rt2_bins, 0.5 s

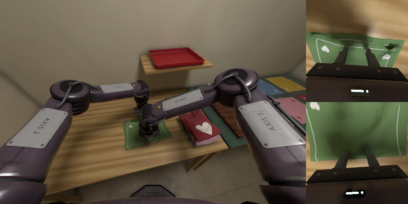R 426 28 36, 18 5 -98, 28 -96 0, 49. L 567 67 34, 0 0 -100, 28 -96 0, 50. Base. Head 0 45. Camera 139 1 641, 70 0 -71, 0 -100 0

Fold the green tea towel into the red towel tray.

0 130 128 127 128 128 128 142 128 129 127 128 128 128 138 128 128 128 128 128
